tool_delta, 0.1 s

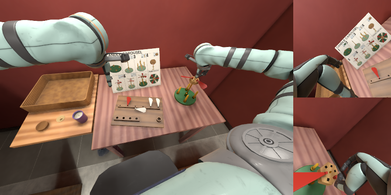R 333 388 455, 0 100 0, 87 0 49, 3, tips 15 29 90, 15 51 91, 5 36 59. L -144 269 305, 0 100 0, 35 0 -94, 81, tips 13 10 103, 18 -89 104, 3 -90 105. Camera 604, 3 80 60, 100 -4 0

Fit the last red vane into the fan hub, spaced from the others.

R506477483499499489504t500497501i500502500m500500503 L499501500
